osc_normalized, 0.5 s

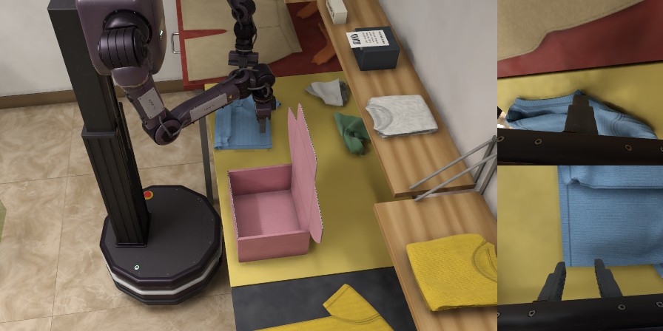R 427 -4 86, 0 0 -100, -9 100 0, 39. L 359 294 19, -6 -41 -91, 99 -11 -1, 0. Base. Camera 387 -1343 1397, 0 66 -75, 100 0 -1

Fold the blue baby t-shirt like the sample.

[0.002, 0.000, 0.000, 0.000, 0.000, 0.000, 0.29, 0.037, -0.019, 0.174, 0.139, 0.021, 0.325, 0.68, 0.000, 0.000, 0.000]
